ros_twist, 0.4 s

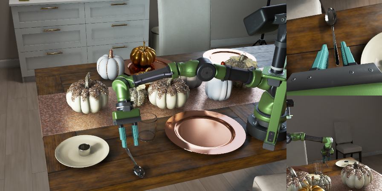R 425 422 820, -37 38 -85, 69 72 2, 34. Camera -71 1332 1552, 39 -80 -46, -89 -45 2

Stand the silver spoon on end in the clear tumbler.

twist: {linear: {x: -0.005, y: 0.001, z: -0.017}, angular: {x: 0.00, y: 0.02, z: -0.01}}
gripper: {position: 0.034}
